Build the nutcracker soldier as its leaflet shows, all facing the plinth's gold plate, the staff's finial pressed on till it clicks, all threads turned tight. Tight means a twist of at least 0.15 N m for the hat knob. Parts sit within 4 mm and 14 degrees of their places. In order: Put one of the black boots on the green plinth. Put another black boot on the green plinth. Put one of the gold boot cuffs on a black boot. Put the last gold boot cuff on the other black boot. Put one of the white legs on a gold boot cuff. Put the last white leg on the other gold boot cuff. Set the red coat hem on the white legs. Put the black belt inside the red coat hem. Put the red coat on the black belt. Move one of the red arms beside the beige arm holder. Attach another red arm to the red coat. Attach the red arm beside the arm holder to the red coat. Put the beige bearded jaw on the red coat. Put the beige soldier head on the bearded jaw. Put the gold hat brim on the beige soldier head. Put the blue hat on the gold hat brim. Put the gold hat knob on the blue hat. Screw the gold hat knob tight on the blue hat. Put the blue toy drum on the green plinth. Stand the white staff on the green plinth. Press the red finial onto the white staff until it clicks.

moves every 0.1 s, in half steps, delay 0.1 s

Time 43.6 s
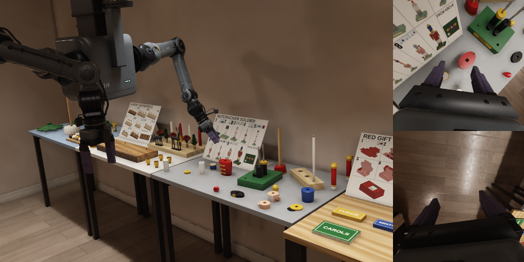C514 R415593548500600500551500586094e348492545 L517639775551586492488498401062e468509807

L421510526501464507500
L422514522500464504500
L423522516499464502500
L425530510500464500500
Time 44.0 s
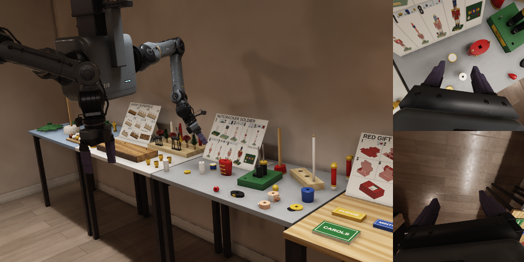C514 R415593548500600500551500586094e348492545 L499642781548588506516498401062e468508807

L429534507502464496500
L434542505503464493500
L438552501505464489500
L448560494508466486500
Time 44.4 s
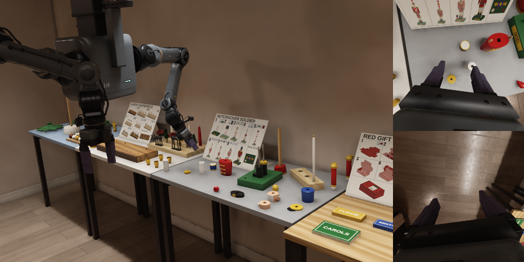C514 R415593548500600500551500586094e348492545 L484650782547586520542498409062e473521804

L458568492512468483500
L468572492514472482500
L477570492516478483500
L488556492515484485500
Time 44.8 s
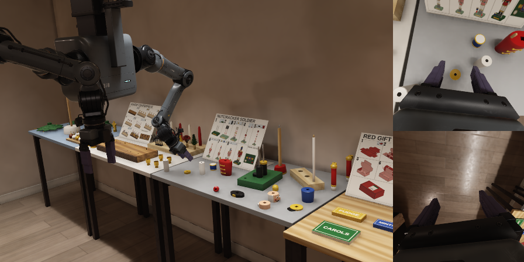C514 R415593548500600500551500586094e348492545 L475663781550579537560499420062e477550794

L496538494511490490500
L502522496505494494500
hold
hold
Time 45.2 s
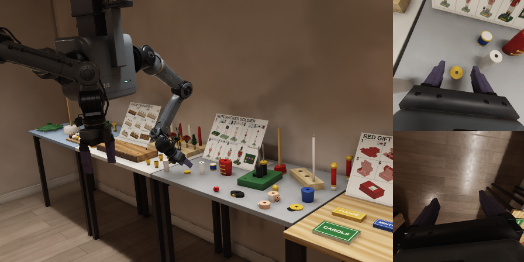C514 R415593548500600500551500586094e348492545 L474673780552571547567500426062e475564786

hold
L502510501
L504522502
L505534504
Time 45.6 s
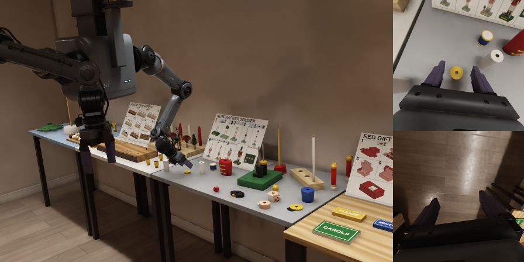C514 R415593548500600500551500586094e348492545 L474674780552571547567500426062e474565786

L506540505500500500500
L505532504
L503520503
hold
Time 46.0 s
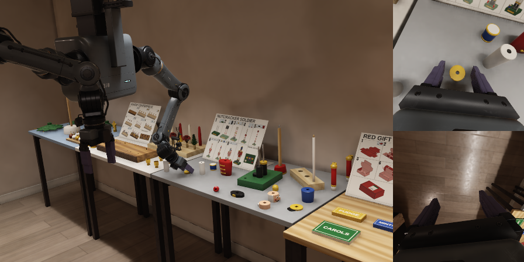C514 R415593548500600500551500586094e348492545 L475681781552571548567500426062e470567787

hold
hold
L500500500500500500460
L500500500500500500460
L500500500500500500460
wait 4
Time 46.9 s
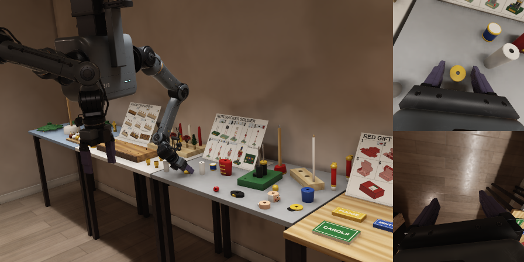C514 R415593548500600500551500586094e348492545 L475682781552571548567500426062e470568787

hold
L500500500500500500460
L500500500500500500490
L500500500500500500490
